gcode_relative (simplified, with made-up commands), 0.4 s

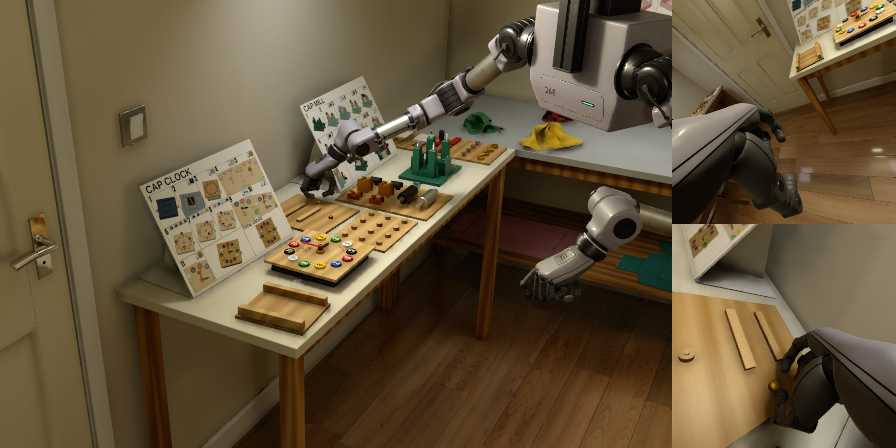R 385 -681 27, 0 0 -100, 90 -43 0, 11, tips 15 28 108, 23 65 110, 5 43 74, -11 40 66, -27 37 59. L 420 330 173, 0 0 -100, -87 50 0, 28, tips 16 -17 109, 24 -76 110, 5 -43 74, -11 -40 65, -27 -38 59. Base. Camera 1546 1363 1037, -47 -78 -42, -86 51 0

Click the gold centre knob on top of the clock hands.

T1 G91 G1 X1.3 Y0.3 Z-5.5 A0.0 B0.0 C0.0 S10.6
T2 G91 G1 X0.0 Y0.0 Z0.0 A0.0 B0.0 C0.0 S27.6
